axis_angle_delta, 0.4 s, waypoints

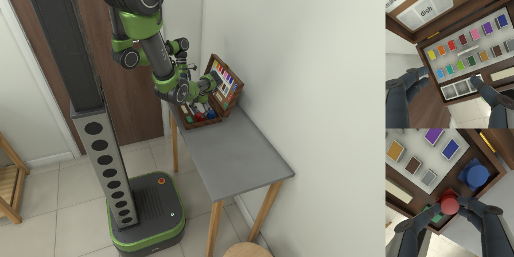R 398 83 861, 2 -4 -100, 73 -69 4, 27, tips 0 -23 145, 12 22 146, -12 21 146. L 402 309 913, 25 7 -97, -47 -86 -19, 78, tips 0 48 145, 12 -47 147, -12 -47 146. Base. Camera -5 -854 1700, 27 68 -68, 94 -35 2

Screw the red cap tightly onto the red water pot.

right position: 0.0 -0.1 -0.1; rotation: 0.00 -0.01 -1.00 53.2; gripper: 1.2; thumb: 0.0 1.2 -0.3; index: 0.0 -1.0 -0.3; middle: 0.0 -1.0 -0.3
left position: 0.0 0.0 0.0; gripper: 7.9; thumb: 0.0 0.0 0.0; index: 0.0 0.0 0.0; middle: 0.0 0.0 0.0
base: 0.0 0.0 0.0
